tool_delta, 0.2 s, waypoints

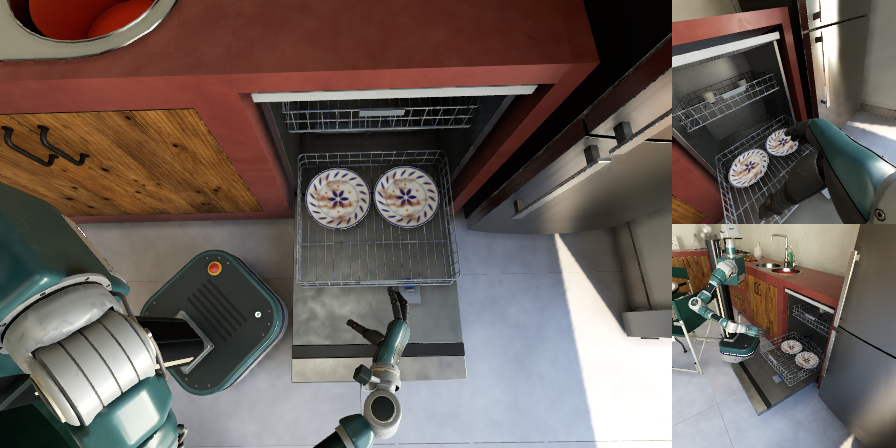R 63 836 45, -43 61 66, 81 -7 59, 96, tips 15 -12 123, 21 106 124, 4 106 125, -13 107 122, -28 104 102. Camera 1449, -2 96 28, 100 2 0

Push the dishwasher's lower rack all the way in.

R492499506t500500500i500500500
